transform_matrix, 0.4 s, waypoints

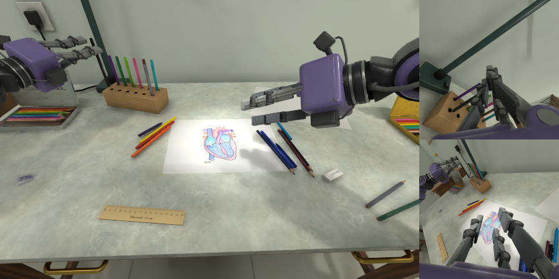R 615 -113 127, 50 69 -52, 44 -72 -53, 30. L 836 324 185, 89 -46 2, -19 -32 93, 4. Camera 263 -2 347, 75 -2 -67, -3 -100 0
right matrix: 0.747 0.437 0.501 0.615 -0.039 -0.724 0.689 -0.113 0.663 -0.534 -0.524 0.127; gripper: 0.030
left matrix: 0.420 -0.186 0.888 0.836 0.831 -0.316 -0.458 0.324 0.366 0.930 0.022 0.185; gripper: 0.004

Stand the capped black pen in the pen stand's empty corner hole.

right matrix: 0.747 0.438 0.501 0.614 -0.039 -0.723 0.689 -0.114 0.664 -0.534 -0.523 0.128
left matrix: 0.415 -0.189 0.890 0.843 0.832 -0.317 -0.455 0.321 0.368 0.929 0.025 0.184; gripper: 0.003
